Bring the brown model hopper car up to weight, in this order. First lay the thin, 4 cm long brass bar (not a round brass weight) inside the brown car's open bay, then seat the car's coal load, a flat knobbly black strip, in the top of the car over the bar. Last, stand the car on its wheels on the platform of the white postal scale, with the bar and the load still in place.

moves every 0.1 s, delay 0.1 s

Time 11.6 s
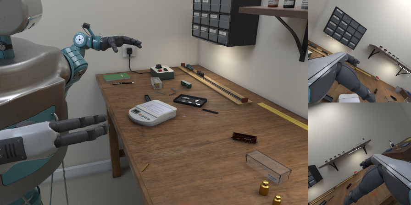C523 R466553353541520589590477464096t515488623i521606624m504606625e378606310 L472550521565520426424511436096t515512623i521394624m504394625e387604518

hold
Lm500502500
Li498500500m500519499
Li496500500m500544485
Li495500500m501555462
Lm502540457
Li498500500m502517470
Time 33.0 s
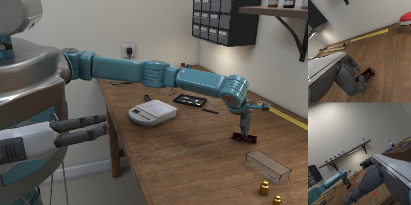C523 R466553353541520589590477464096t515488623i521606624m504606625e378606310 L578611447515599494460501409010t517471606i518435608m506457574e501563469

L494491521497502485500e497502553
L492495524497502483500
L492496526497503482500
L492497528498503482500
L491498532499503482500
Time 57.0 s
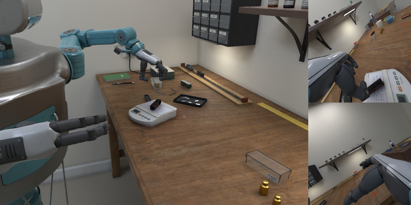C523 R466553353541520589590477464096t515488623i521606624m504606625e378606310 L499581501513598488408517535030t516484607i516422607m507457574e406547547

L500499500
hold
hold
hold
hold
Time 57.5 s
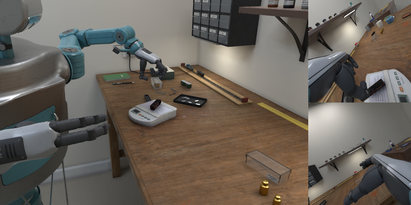C523 R466553353541520589590477464096t515488623i521606624m504606625e378606310 L499580501514598489408517536030t516484607i516422607m507457574e406547547

hold
hold
hold
hold
hold
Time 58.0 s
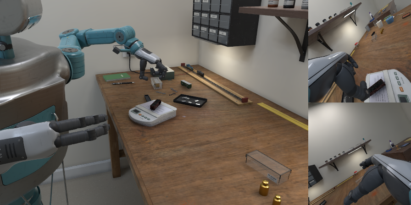C523 R466553353541520589590477464096t515488623i521606624m504606625e378606310 L499580501514598489408517536030t516484607i516422607m507457574e406547547

done
